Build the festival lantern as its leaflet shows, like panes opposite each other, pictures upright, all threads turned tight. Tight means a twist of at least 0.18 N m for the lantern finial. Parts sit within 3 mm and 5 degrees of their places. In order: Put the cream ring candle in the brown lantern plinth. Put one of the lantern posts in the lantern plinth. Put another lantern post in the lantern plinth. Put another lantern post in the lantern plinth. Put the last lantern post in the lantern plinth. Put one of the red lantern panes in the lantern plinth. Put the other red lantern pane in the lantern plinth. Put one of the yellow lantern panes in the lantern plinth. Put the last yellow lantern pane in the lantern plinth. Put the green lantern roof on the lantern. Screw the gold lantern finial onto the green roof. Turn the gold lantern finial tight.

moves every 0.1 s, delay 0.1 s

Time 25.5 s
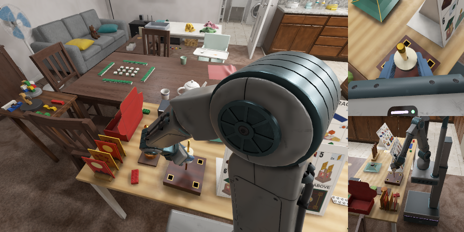C543 R513644340554579530550500413040e519528286

R501545500
R501539500
R501531500
R501522500
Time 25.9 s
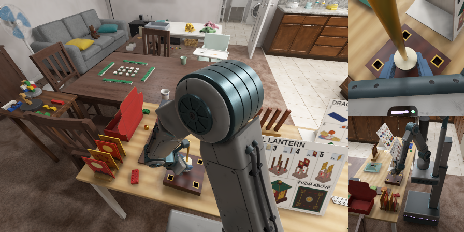C543 R513660340554579530550499413040e510535297

R501515500
R501508500
hold
hold
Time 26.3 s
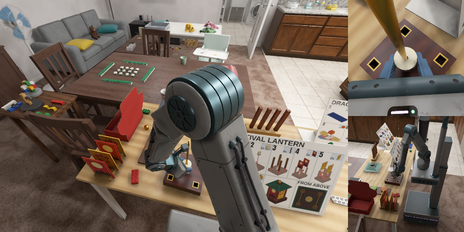C543 R513664340554578531550500413040e508537299

R501504500500500500526
hold
hold
hold
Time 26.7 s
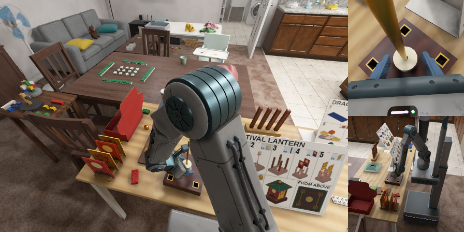C543 R513665340554578531550500413066e507538300

hold
hold
R496488498
R493476496
